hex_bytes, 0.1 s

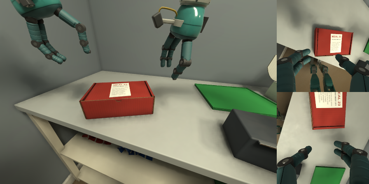R 103 71 298, -9 97 24, -12 -25 96, 58, tips 0 -38 146, 12 37 147, -12 37 146. L -195 26 294, 25 95 20, 95 -28 11, 66, tips 0 42 145, 12 -41 146, -12 -41 146. Base. Head 0 28. Camera 1065, 0 47 88, 100 0 0

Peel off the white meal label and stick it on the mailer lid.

done
